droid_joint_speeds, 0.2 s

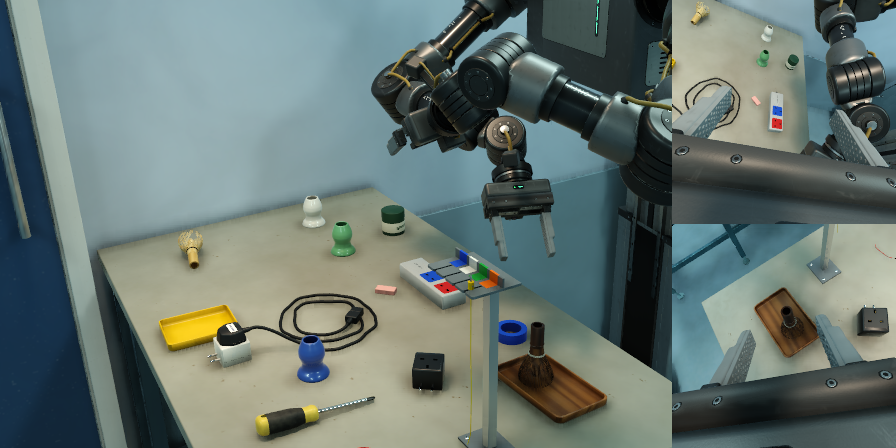R joints 54 1 -98 107 -30 -46 -103, 320 203 1007, 16 72 -68, 98 -22 0, 68. L joints 57 48 -47 114 -63 20 -107, 464 128 1207, -6 -86 -50, -98 -5 20, 110. Torso joints 922. Camera 928 1323 1611, -23 -89 -40, -96 27 -6

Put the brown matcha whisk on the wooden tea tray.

done
